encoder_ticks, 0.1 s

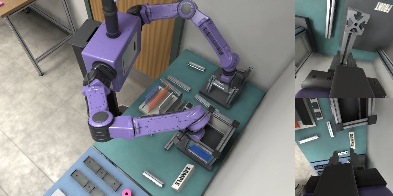R joints 128 55 58 91 -34 -110 -6, 530 -328 297, 0 0 -100, 95 -32 0, 38. L joints 113 11 38 64 -33 -56 -150, 675 123 153, 26 -9 -96, 32 95 0, 24. Torso joints 824. Base. Camera 488 -752 1239, -17 51 -84, 94 34 1
3510,2678,2705,3084,1662,800,1977,38,3336,2172,2481,2776,1669,1406,337,24,824,0,0,2048

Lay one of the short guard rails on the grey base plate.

3510,2679,2705,3085,1662,799,1977,38,3291,2161,2467,2764,1644,1456,327,0,824,0,0,2048
